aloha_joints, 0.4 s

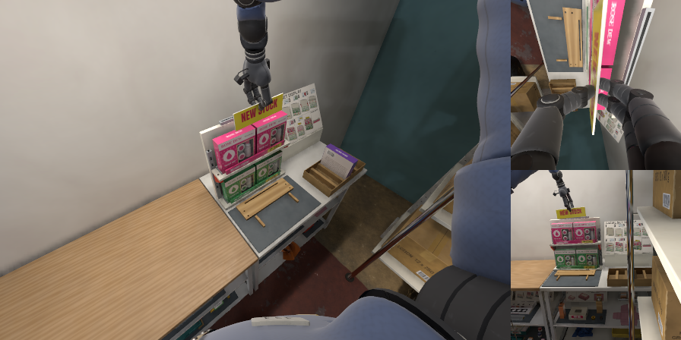R joints 127 29 -119 105 -76 13 136, 805 -179 1395, 23 -13 -96, 89 43 15, 0, tips 0 -11 176, 15 10 177, -15 10 178. Torso joints 927. Base. Camera 137 -25 1744, 68 -14 -72, -20 -98 0
[2.224, 0.505, -2.069, 1.836, -1.334, 0.233, 2.374, 0.00, 0.000, -0.011, 0.176, 0.015, 0.010, 0.177, -0.015, 0.010, 0.178, 0.927, 0.000, 0.000, 0.000]

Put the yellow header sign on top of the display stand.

[2.220, 0.419, -2.126, 1.699, -1.279, 0.268, 2.321, 0.00, 0.000, 0.011, 0.165, 0.015, -0.007, 0.170, -0.015, -0.007, 0.170, 0.928, 0.000, 0.000, -0.001]
